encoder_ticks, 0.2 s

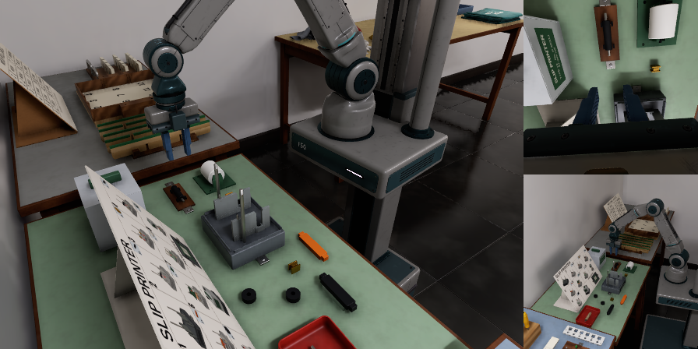R joints 15 27 3 104 -2 48 -95, 544 -111 178, 1 0 -100, -99 12 -1, 34. Torso joints 494. Base. Camera 853 615 610, -51 -66 -55, -78 62 -2
2224,2359,2085,3233,2025,2596,972,34,494,0,0,2048

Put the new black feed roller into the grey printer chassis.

2273,2414,2079,3233,2022,2540,920,34,494,0,0,2048
